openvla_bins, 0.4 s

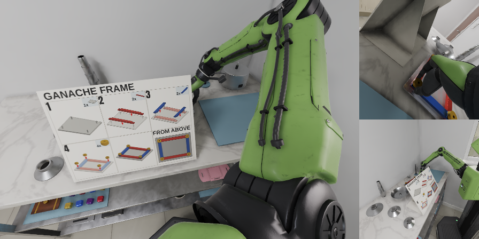R 44 -69 671, 0 67 75, -95 23 -21, 12, tips 10 27 125, 17 64 126, 7 44 70, -10 42 62. Base. Head -38 48. Camera 493, 0 -67 -74

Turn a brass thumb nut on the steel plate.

128 128 128 128 128 128 0 126 132 129 130 126 127 128 128 128 128 128 128 128 128 128 128 128
